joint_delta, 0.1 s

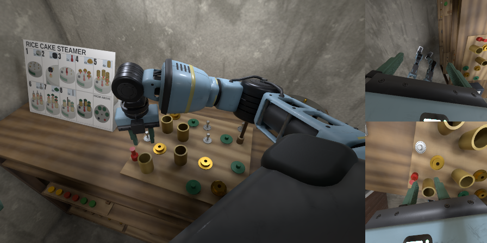R joints 94 31 -69 94 73 -101 85, 526 -156 101, -1 0 -100, -46 -89 0, 41. L joints 141 44 -93 123 115 -93 95, 376 164 291, 0 0 -100, 27 -96 0, 110. Torso joints 424. Base. Head -36 45. Camera 171 -48 534, 57 -42 -71, -59 -81 0

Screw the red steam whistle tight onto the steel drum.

R518454466449497529392500 L500500500500500501500500 B500500500 E500500
